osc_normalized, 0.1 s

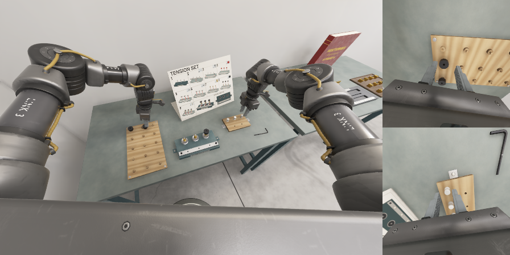R 677 -308 57, 0 0 -100, -94 -33 0, 29. L 574 272 71, -4 20 -98, -99 -17 1, 43. Base. Camera 123 2 646, 59 2 -81, 3 -100 0

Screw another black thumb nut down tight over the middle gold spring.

[0.000, 0.000, 0.000, 0.000, 0.000, 0.000, 0.47, 0.001, 0.028, -0.038, 0.002, -0.014, 0.060, 0.22, 0.000, 0.000, 0.000]
